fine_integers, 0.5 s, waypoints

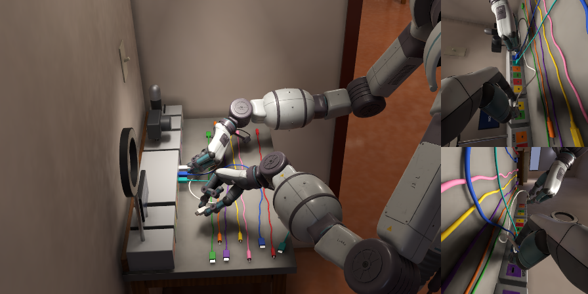R 749 -61 40, 80 28 -53, -24 96 13, 0, tips 22 43 152, 24 74 154, 9 54 88. L 639 172 81, 60 48 -64, -69 71 -11, 3, tips 18 -41 153, 24 -75 155, 9 -56 79. Base. Camera 327 1274 1084, 19 -80 -57, -98 -21 -4
74900,-6120,3987,-1852,21370,2870,7,2230,4348,15248,2407,7357,15438,885,5432,8819,63858,17215,8150,-9123,20934,2806,341,1795,-4148,15295,2372,-7503,15488,887,-5555,7927,0,0,0

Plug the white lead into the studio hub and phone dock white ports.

74327,-6231,4015,-1849,21364,2879,777,2139,3816,15296,2368,7814,15510,884,5445,9227,63867,17220,8132,-9123,20938,2806,0,1964,-4822,15114,2485,-6828,15313,886,-5558,7945,7,-2,-2
